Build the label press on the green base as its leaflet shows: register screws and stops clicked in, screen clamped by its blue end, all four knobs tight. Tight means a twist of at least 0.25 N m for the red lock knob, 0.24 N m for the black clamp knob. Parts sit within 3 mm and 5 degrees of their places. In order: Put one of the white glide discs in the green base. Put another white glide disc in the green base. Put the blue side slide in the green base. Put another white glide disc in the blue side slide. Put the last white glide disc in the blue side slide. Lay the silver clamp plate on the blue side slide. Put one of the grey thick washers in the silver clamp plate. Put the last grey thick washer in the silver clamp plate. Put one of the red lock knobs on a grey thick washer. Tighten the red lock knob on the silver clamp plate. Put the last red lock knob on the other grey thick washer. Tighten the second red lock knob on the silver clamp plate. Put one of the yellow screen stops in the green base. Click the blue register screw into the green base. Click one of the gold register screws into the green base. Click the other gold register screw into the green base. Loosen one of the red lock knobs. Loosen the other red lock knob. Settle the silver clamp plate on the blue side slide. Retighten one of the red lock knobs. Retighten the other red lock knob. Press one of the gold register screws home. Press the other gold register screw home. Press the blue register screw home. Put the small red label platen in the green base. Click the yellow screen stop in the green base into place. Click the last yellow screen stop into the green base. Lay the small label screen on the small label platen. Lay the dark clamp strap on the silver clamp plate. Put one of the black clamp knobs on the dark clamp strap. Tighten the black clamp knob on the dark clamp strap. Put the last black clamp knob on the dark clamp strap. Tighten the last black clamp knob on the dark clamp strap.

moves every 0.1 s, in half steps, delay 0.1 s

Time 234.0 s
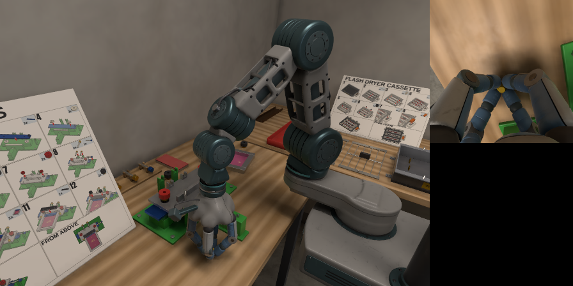C526 R503632370502599488517511598011t500486657i515500657m500516657r485500657e545514401

R500504500
hold
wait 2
Rt500504498i492501496m500492496r508501496
Rt500500501i500500501m500501500r501500500
Rt500498500i502500500m500502500r498500500
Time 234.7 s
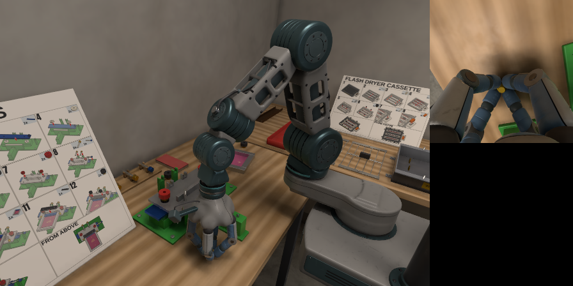C526 R503632370502599488517511598011t500486657i515500657m500516657r485500657e544515401

Rt500496500i504500500m500504500r496500500
Rt500491499i508500499m500508500r492500500
Rr492500500
Rt500495500m500504500
Rr498500500
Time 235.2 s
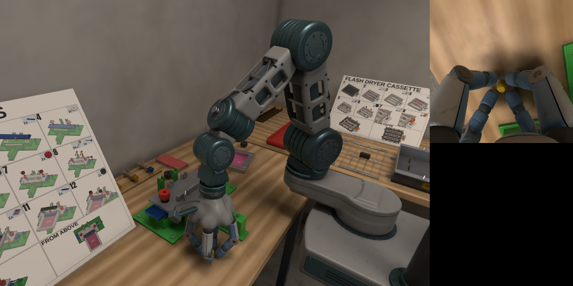C526 R503632370502599488517511598027t500477657i523500657m500524657r478500657e544515401

hold
hold
R500486500
R500466500
R498438503500498500500
R495414508
